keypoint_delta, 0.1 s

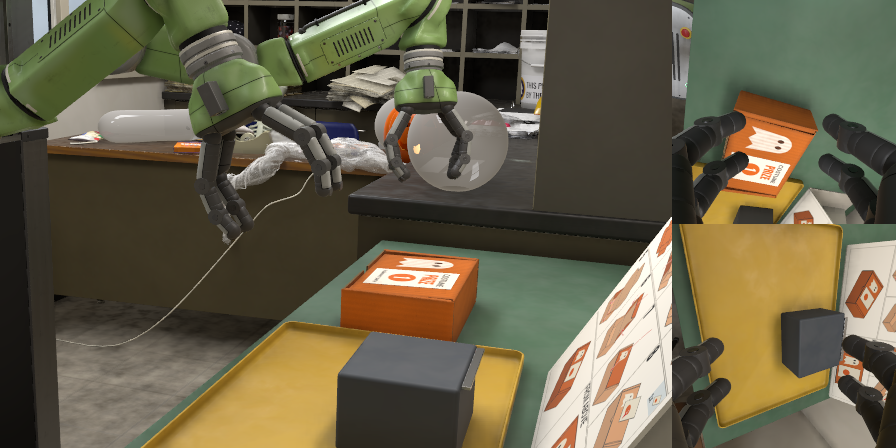R -51 164 840, 45 88 -14, 85 -47 -25, 92, tips 19 -55 146, 18 54 147, -18 54 147, -18 -54 147. L 145 189 1248, 7 97 -24, 100 -7 3, 60, tips 18 38 147, 18 -38 146, -18 -38 146, -18 38 146. Base. Camera 369, 1 22 98, 100 -3 0

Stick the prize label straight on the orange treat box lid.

done
